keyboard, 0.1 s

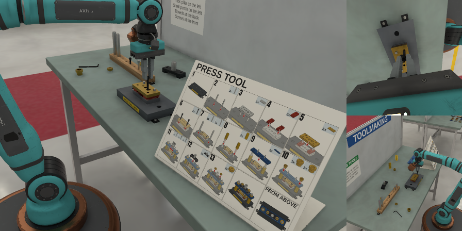R -79 415 1053, 0 100 0, -83 0 -55, 12. Base. Camera 1418, 1 48 88, 100 -3 0

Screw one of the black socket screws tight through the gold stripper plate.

> f1 x12
